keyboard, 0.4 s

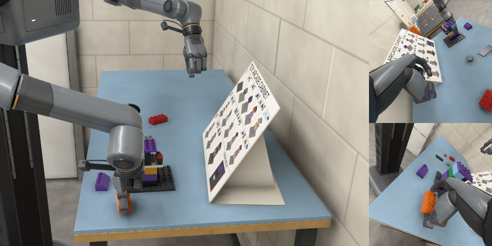R -131 592 901, 0 100 -1, -3 1 100, 34, tips 15 15 116, 27 86 120, 6 44 65, -13 41 58. L 34 425 1413, 1 100 1, -27 0 96, 7, tips 17 -30 107, 25 -63 108, 6 -44 75, -13 -40 67. Base. Camera 617, 1 39 92, 100 -2 0

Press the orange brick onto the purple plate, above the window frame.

R> d3 r75 w11 e1 x15 middle 0 1 -1
